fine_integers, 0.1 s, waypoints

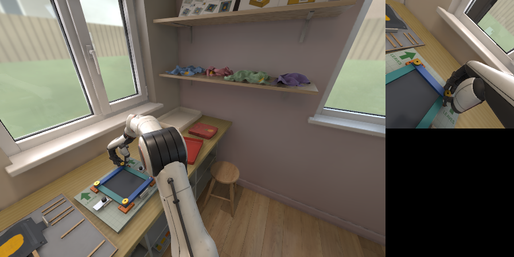R 756 -50 866, 0 -1 -100, 84 55 -1, 16, tips 21 47 176, 33 85 178, 9 84 177, -15 61 80, -31 59 72. Base. Camera 9 94 1452, 64 -59 -49, -68 -73 0
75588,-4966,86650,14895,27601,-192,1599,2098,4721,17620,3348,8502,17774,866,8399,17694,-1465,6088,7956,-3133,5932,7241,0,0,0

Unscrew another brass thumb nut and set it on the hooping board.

75682,-4911,86628,8455,30275,35,136,2093,6209,17195,3231,7792,17527,827,7820,17484,-1417,6066,7900,-3002,5897,7391,37,-47,3
